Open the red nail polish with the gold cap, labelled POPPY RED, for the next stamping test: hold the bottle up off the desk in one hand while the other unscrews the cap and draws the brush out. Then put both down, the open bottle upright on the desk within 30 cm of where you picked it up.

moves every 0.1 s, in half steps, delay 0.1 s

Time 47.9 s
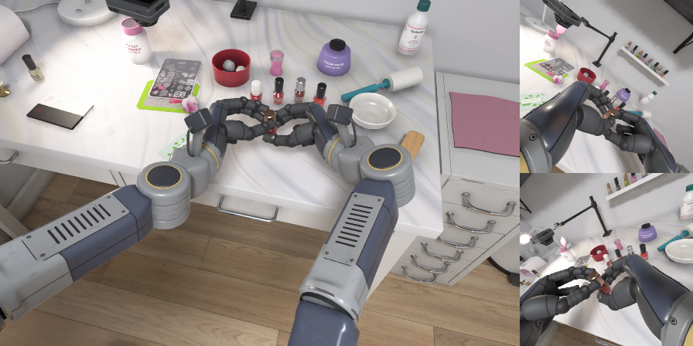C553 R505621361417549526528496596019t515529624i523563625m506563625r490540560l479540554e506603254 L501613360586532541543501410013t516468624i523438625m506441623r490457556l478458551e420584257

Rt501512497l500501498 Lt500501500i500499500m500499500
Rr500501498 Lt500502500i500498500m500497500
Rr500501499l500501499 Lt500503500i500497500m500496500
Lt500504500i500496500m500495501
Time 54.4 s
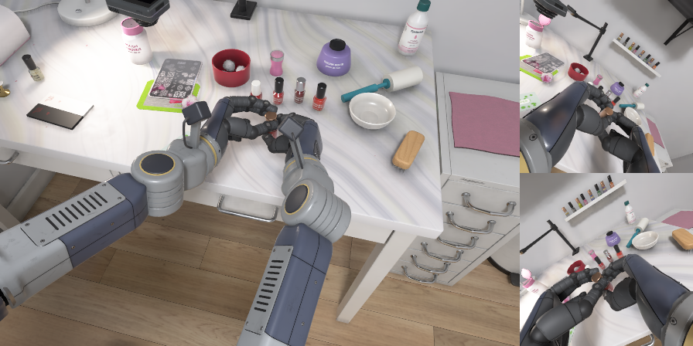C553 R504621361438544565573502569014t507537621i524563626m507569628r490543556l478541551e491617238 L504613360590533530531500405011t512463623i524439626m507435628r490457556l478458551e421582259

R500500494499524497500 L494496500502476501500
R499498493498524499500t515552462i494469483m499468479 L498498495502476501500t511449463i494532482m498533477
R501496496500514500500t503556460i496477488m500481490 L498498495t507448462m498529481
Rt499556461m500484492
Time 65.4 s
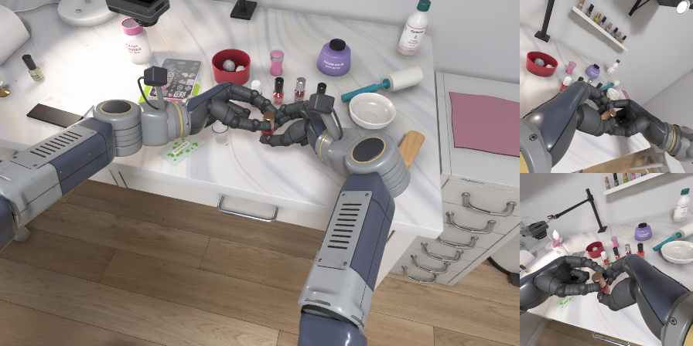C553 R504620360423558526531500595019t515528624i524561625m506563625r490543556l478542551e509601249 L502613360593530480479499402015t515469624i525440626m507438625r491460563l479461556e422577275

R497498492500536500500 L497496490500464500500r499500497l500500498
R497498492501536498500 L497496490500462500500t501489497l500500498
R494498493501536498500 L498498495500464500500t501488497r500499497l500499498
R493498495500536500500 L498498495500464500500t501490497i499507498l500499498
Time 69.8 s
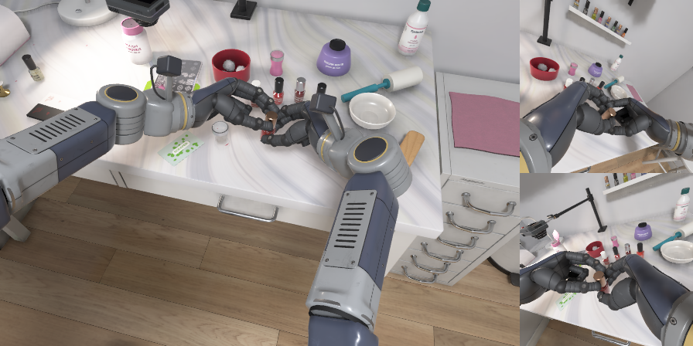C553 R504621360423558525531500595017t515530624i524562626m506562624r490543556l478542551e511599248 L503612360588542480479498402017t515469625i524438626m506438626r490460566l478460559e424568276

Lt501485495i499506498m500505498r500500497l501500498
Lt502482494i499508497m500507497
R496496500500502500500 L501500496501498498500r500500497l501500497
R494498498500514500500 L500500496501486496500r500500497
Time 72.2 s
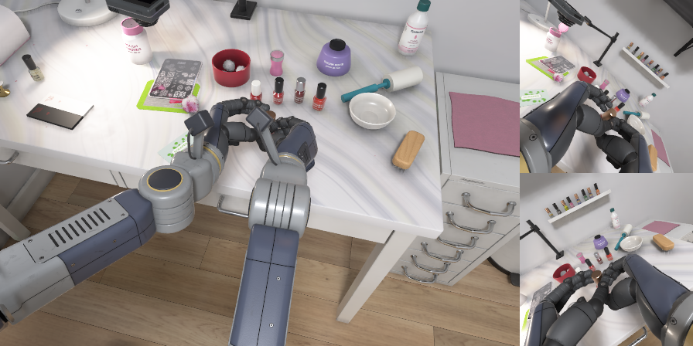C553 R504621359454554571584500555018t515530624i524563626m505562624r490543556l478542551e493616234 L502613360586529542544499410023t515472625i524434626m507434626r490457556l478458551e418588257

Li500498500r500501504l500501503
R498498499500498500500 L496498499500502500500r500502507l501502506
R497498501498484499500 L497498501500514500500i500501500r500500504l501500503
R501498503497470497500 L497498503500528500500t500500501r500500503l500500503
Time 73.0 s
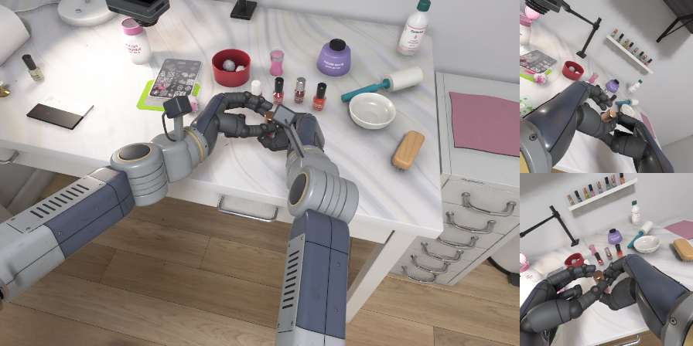C553 R504621359438558553565499576017t515530624i524563626m506562624r490543556l478542551e508604234 L502612360594530517518500402028t515475625i524432626m507432626r490459565l478460559e421582259

R499496504497464497500 L496496505500536500500r500501501
R500494504500464496500t501511497i499494498m500495498 L499496504500536500500l501501501
R499494504500464494500t502511497 L499498502499536502500
R497496503500466496500 L499498504499532502500
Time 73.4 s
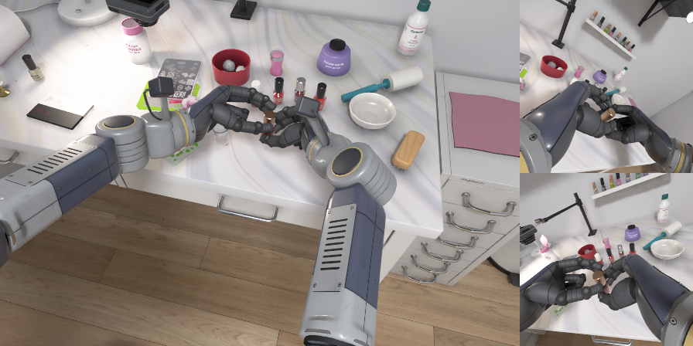C553 R504621360428560536544499590017t514530624i524562626m506562624r490543556l478542551e513598242 L502612360595530494494500400027t515474625i524432626m507432626r490460566l479461560e423575269

R497496501501480498500 L497498501500520500500
Ri499493498
Rt501514496m500494498
Rt502515496i499492498
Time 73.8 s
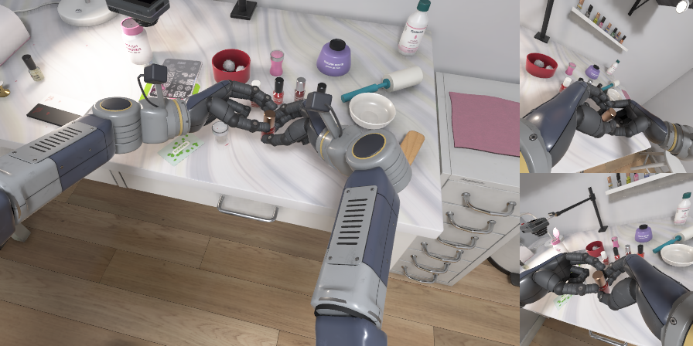C553 R504620360425561524529498596017t515530624i524563626m506562624r490543556l478542551e514596248 L502612361593530479478500402027t515474625i524432626m507433625r490460566l479461560e422575276

Rt502516495i499491498m500493498 Lt500499500i500501500m499500501
L501502496500500504500
L504502495503500508500t500494499i500506499m500504500
Lt500493499i500506499m500505500
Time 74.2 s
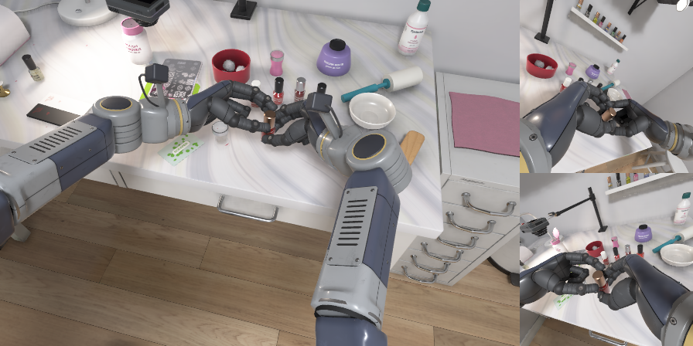C553 R504620360425561524530498596017t515530624i524562626m506562625r490543556l478542551e514596248 L502612361593532479478500402026t515474625i524433626m506433625r490460566l479461560e422575276

Li500506500
Lt500501500i500499500m500504500
Lt501498500i499501500m500501500
Lt501491498i499504499m500503499r500500498l500499498
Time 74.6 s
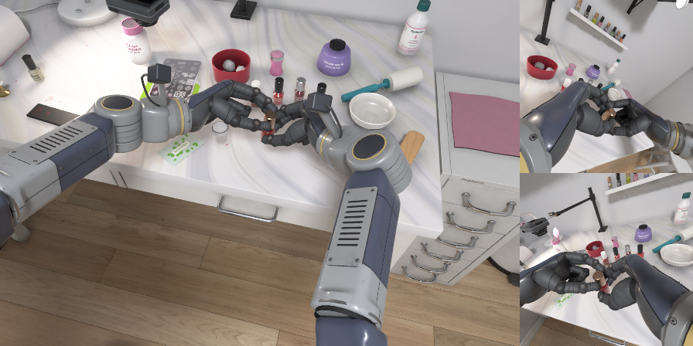C553 R504620360425561524530498596017t514530624i524562626m506562625r490543556l478542551e514596248 L502612360592534480478501402018t515470624i524438626m506437625r490460566l479461560e423575276

Lt502485496i499507498m499505498r500500497l501500497
Lt501484495i499507497m499506497r500500497l501500497
R494498498500502500500 L500500496500498500500t501484495i499509497m499508497r500500497l501500497
R494498498500514500500 L500500494500486500500r500500497
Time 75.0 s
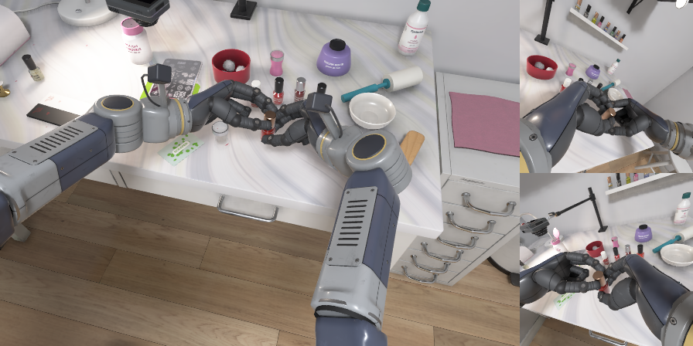C553 R504620360425561525530498595017t514530624i524562626m506562625r490543556l478542551e514596248 L502612360592534480479501402015t515468624i524438625m506438624r490460563l479461557e423575276

R495498496499530502500e498512462 L499498493499472497500i499508498r500500497l500500498e508494458
R497496492501536503500 L499496491500464496500r500499497l500500498
R495498491501536503500t503514496i498493497m500494497 L499498491501462496500l500499498
R494500493501536503500t503511497i499494498m500495498 L496498494501464496500r500499497l500499498
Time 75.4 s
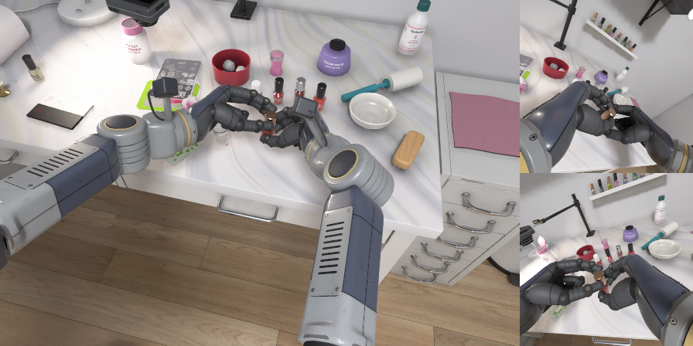C553 R504620360431560540550499587017t514530624i524562626m506562625r490543556l478542551e513598240 L502612360595533499499501400015t514468624i524438625m506438625r490460559l479461554e424574267

R493500495501536503500t503513496m500494497 L495498496500464496500
R493500495503536503500t503514496i499492498 L497498497500462496500
R491500494502536505500t502512497 L499498493499462497500t502487496i499507498m500506498r500499499l500499499
R493498495503536503500t501513496i498490497 L499498491497464497500t502488496i499506498m500505498
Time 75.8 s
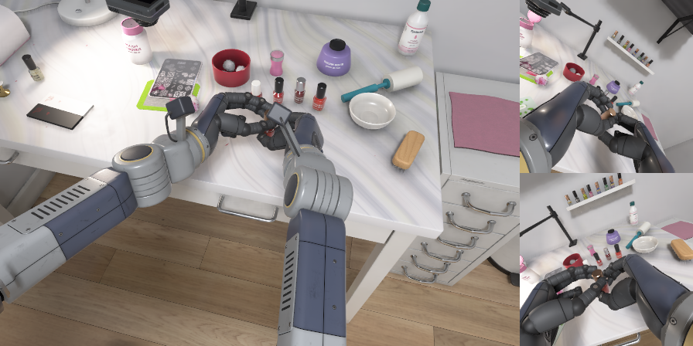C553 R504621359443558559571499570017t516531624i525564626m506562624r490543556l478542551e510602233 L502612360592531525526501404015t514468624i524438625m506438625r490459557l479460552e421583258

R495496496501534503500t501515495m500493497 L499496493500468496500t502487496i499507498m500506498r500499499l500499499
R497498497501522503500 L498498495501480498500t503485496m500507498r499499499
Lt503485495i498508497m500508497
Rt502513496i498491497e504496500 Lt502487496i499507497m500507497
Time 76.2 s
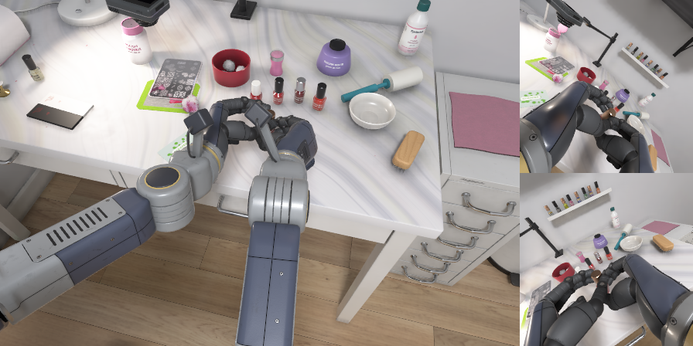C553 R504620359455556570584500554017t515531624i525563626m506562624r490543556l478542551e498613233 L502612360586530542544499410015t514468624i524439626m506437625r490458556l478458551e417589258

Rt502510497i498493497m499495498 Lt502490497i499506498m499506498r500499500
Li499505499
Rt502511497i499493498 Lt502492498i499504499m500504499
Lt501497499i500502499m500501499
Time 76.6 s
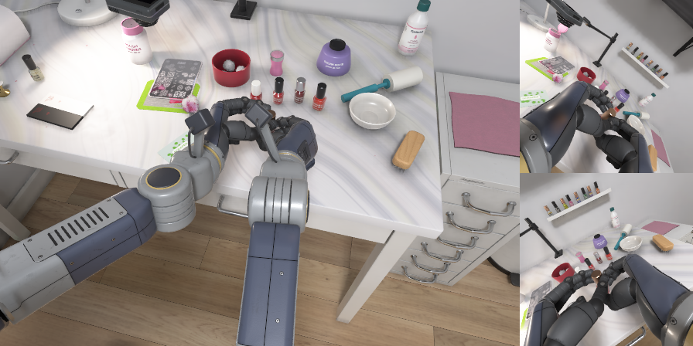C553 R504620359455556569584500555018t515530624i524563626m506562624r490543556l478542551e498612233 L502612360586530542544500410016t514468624i524439625m506438625r490457556l478458551e417589258

Lt500501500i500500499m501499500r500501500
Lt500502500i500498500m500498500
Lt500503500i500496500m500497500
Lt500503500i500496500m500496500
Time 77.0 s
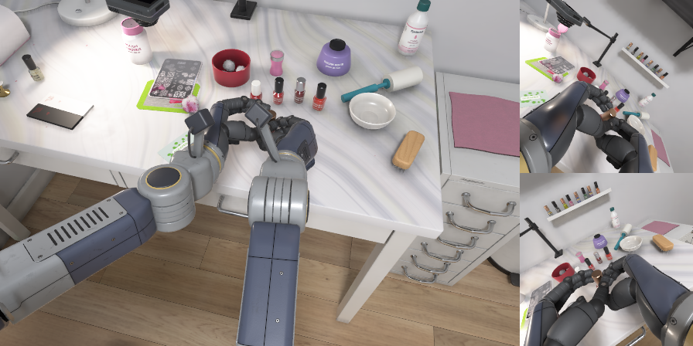C553 R504620359455556569584500555018t515530624i524563626m506562624r490543556l478542551e498612233 L502612360586530542544499410020t514471624i524437625m507436625r490458556l478458551e417589258

hold
hold
R498498499501498498500 L498498499500502500500
R498498499499484497500 L497498501500514500500
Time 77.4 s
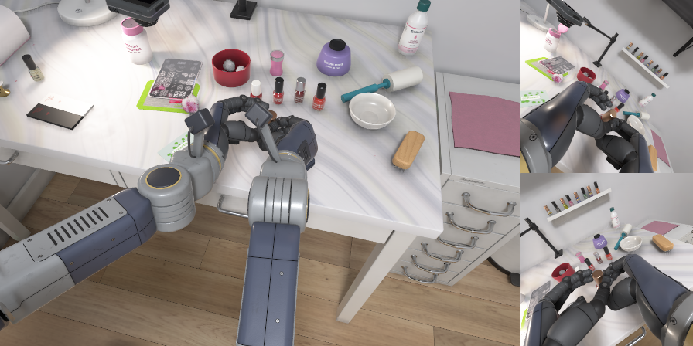C553 R504620359455556569584500555017t515530624i524563626m505562624r490543556l478542551e498612233 L502612360586530542544500410025t514473624i524434625m507433625r490458556l478458551e417589258

R499498502495470496500 L496498505500528500500
R503498503496464494500t501512497 L495498507500534500500t501501500i500499500r500501503l500501503
R504498501496464494500t501513497i498492498 L493496506500534500500r500501504
R504496501496464494500t501515496m500495498 L494498504500536500500r500501507l501502504e535414537
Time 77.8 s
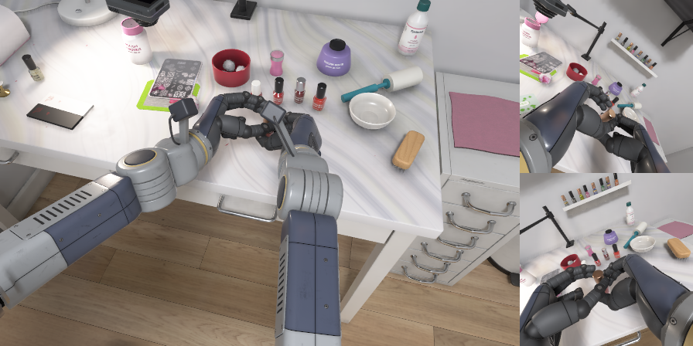C553 R504621360444559558572499570017t515530624i524563626m505562624r490543556l478542551e510602233 L502612360592530526528499404026t514474624i524434625m507432625r490458557l478459552e420585258

R499496502498464495500i498491497m500494498 L497498501500536500500l501501504
R499496504499464493500 L499498502500536500500r500501504l501501504
R499496504499464493500 L499498502500536500500r500500502l500500503e502476561
R499496504499464493500 L499498504500536500500r500500502
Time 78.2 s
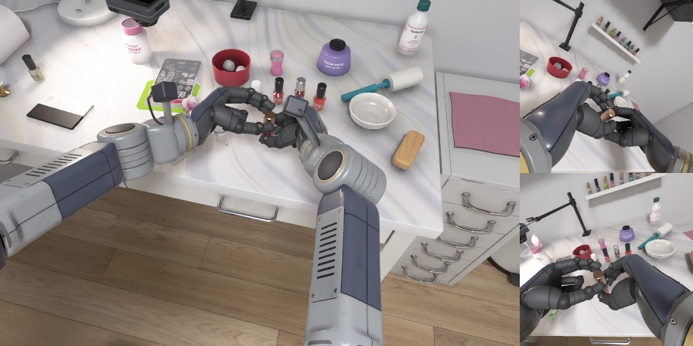C553 R504621360433563540550499586017t515530624i524563626m506562624r490543556l478542551e516594239 L502612360595530501501500400027t515474624i524433625m507432625r490460564l479461557e425571267

R497496503500466494500 L497498503499534502500l500500501
R497496501501478498500 L496500500499520502500
Lm499500500
R497496497
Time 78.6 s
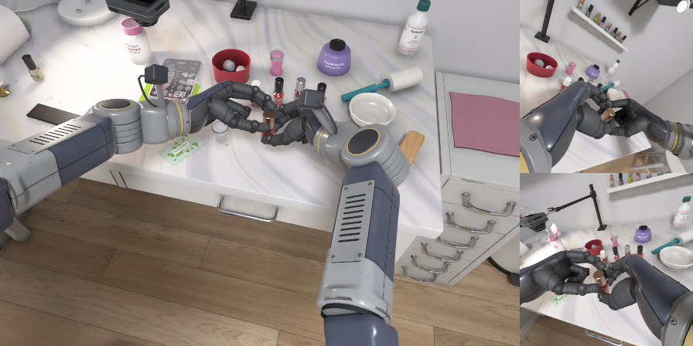C553 R504621360428566523528498596017t515530624i523562626m506562624r490543556l478542551e517592247 L502612361593530479479499402027t515474624i524433625m507433625r490460566l478461559e424570278

R497496497501500498500t502516495
Lt500499500i500499500
L501502498502502501500t501495499i500501500m500501500
L501504498501502503500t500497500i500502500m500502500
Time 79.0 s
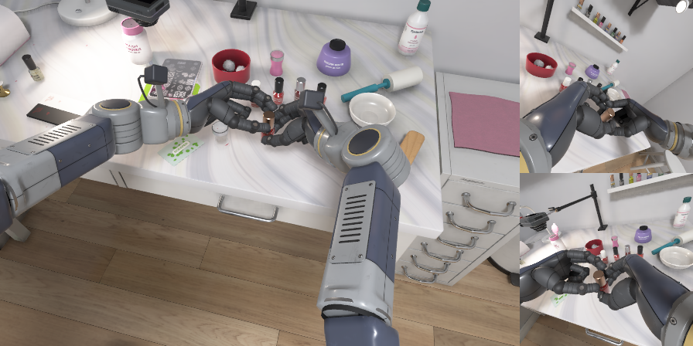C553 R504621360428566523528498596017t515530624i523563626m506562624r490543556l478542551e517592247 L502612360593531479479500402026t515474624i524432625m506433625r490460566l478461559e424570278

Lt500496501i500504501m500504501
Ri499492498 Lt500498501
L500500496500500500500t500496500i500505500m500504500
Lt500500499i500507500m500505500
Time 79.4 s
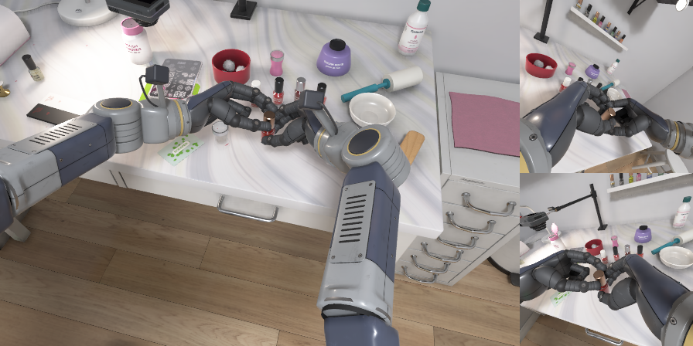C553 R504621360428566523528498596017t515530624i523563626m506562624r490543556l478542551e517592247 L502613360593532479478500402020t515470625i524436626m507436625r490460566l478461559e423570278

Li500502500m500505500
Lt500493498i499503499m499502499
Lt501485497i499504498m499503498r500500497l501500498
R496496499500502500500 L501500496500498500500t502481495i499507497m499505497
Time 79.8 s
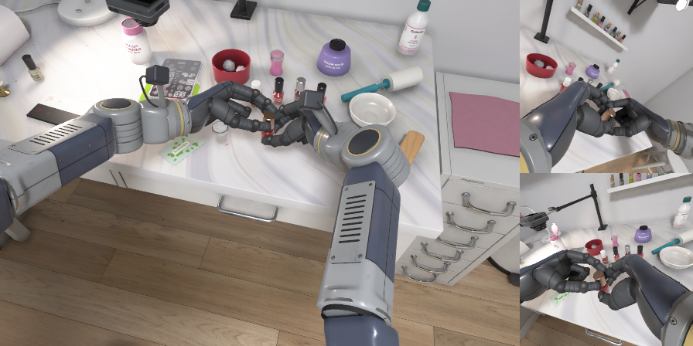C553 R504621360428566523528498596017t514530624i523563626m506562624r490543556l478542551e517592247 L502613360593532479478500402017t515470624i524439626m506438625r490460566l478461559e424570278

R497496497499516502500 L500498496500486500500i499508497m500507497r500500497l501499497
R496498494499530502500 L499498493501472498500i498509497r500500497
R495498491501536503500t502513496m500495498e503502460 L497496490501464498500t501485495l500500498
R495498491501536503500t502511497i499493498 L497496492501464498500r500500497l500500498
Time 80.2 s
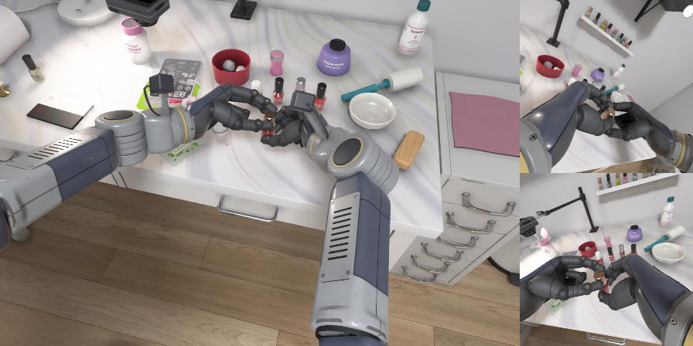C553 R504621360432565534543499590017t514531624i524563626m506562625r490543556l478542551e516593242 L502613360595531493492500400015t515467624i524438626m507438625r490460562l479460556e425570272

R496500494501536503500 L498496495499464497500l500500498
R493502495500536504500 L496496499499462497500r500499497l500499498
R493500495500534504500 L496496499501466498500
R493500495501530503500t502512496i499491497 L498494495501470498500t501489497i499506498m499504498r500499498l500499498
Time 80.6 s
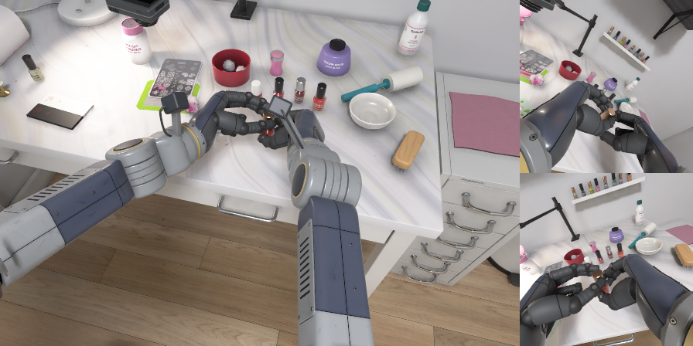C553 R504621359441563550564499577017t515531624i524563626m506562624r490543556l478542551e517593235 L502612360594531516516500401015t515468624i523438626m507438625r490459559l479460553e423575261

R493500495501530503500t501514496m500494498 L499496491499470497500t501487497i499507498m499505499r500499498
R495500496503534503500t501515495i498489496 L500498489499468497500t502485496i499508498m500505498l500499499e464566516
R498498495503528503500i498490497 L499496493501474496500t502484495i499509497m500507497r499499499l500499499
R499498497499514502500m500493497 L497496497501486498500r499499499
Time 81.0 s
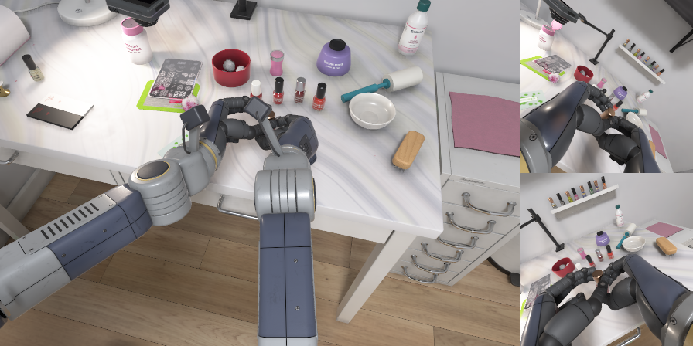C553 R503621359454561565582500558017t514531624i524563626m506562625r490543556l478542551e508604233 L502612360587530539541499409015t514467624i524438626m506437625r490458556l478458551e415592259

Rt502512497i499492498m500494498 Lt503487496i499507498m499507498
R499500497t502510497i499493498m500495498 Lt502489497i499506498m500505498
Lr500499500
Rt502511497 Lt502489497
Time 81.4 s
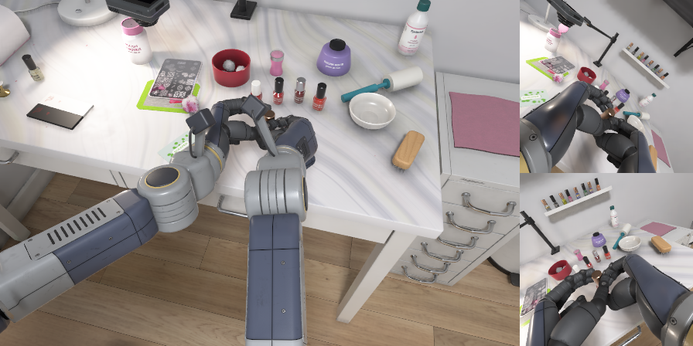C553 R504621359456561566584500555017t514530624i524563626m506562624r490543556l478542551e505607234 L502612360586530542545499410015t514468624i524438626m506438625r490457556l478458551e415594260

Lt502492498i499505499m500504499
Lt501497500i500502500m500501500r500501500
Lt500501500i500499500m500499500
Lt500502500i500498500m500498500
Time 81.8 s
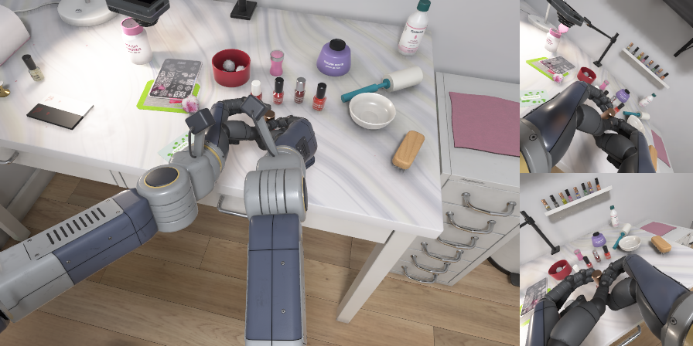C553 R504621359456561566584500555017t515530624i524563626m506562624r490543556l478542551e505607233 L502612360586530542545499410017t514469625i524438626m507437625r490457556l478458551e415594260

Lt500502500i500496500m500496500
Lt500503500i500495500m500495500
Lt501504499m500497500r500501504l500502503
Ll500501503
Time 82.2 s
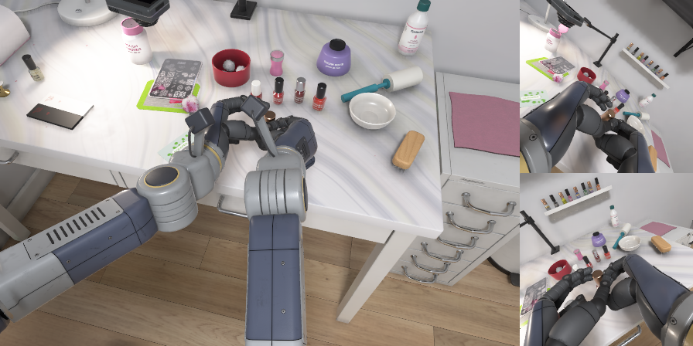C553 R504621359456561566584501555017t515530624i524563626m506562624r490543556l478542551e505607233 L502612360586529542545499411025t514473625i524433626m507432625r490458556l478458551e415594260

Lt501501500r500501507l501502505
Ll501501503
R497498501501498498500 L498498499500504500500r500501504
R497498501499484497500 L497500501500516500500r500500502l500500502
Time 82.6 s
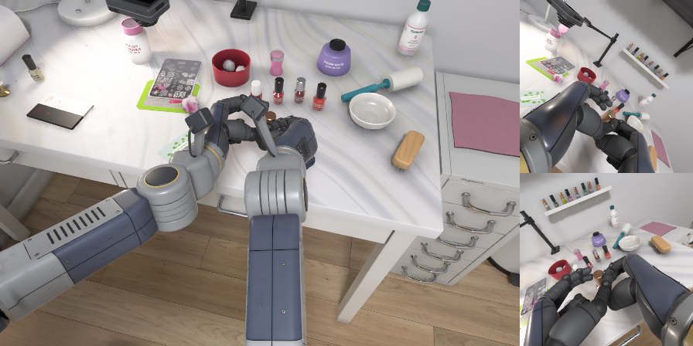C553 R504621359456561566584500555017t515530624i524563626m506562624r490543556l478542551e505607233 L502612360586530542544499410028t515474625i524432626m507432625r490459563l478460556e415594260

R499498502499472497500 L497500503500528500500r500500502
R504496501499472497500t502512497 L493496506500528500500
R502496501499476497500t502514496i499492497e549434507 L493494508502522501500l500500502
R500496500499476497500m500495498 L495498502502522501500e544396520
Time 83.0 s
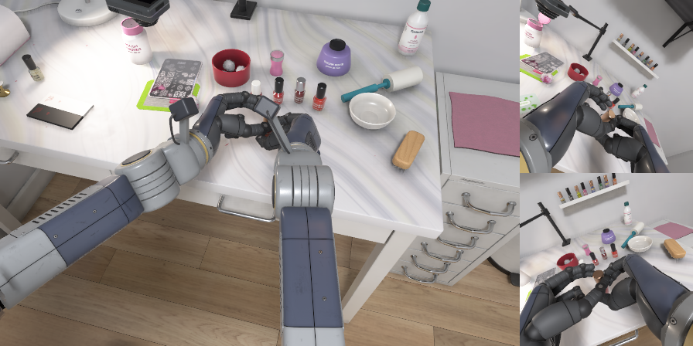C553 R504621359446562556572500569017t515530624i524563626m506562624r490543556l478542551e513598233 L502612361592530526527499404028t515474625i524432626m507432625r490460566l478460558e418587258

R502496501497472497500 L496502500500526500500l501500501
R501496503497468497500i498492498 L499502497500532500500e522414563
R500494504499466497500t502515496m500494498 L499502502499536502500
R498494506500464496500 L499500502499538502500
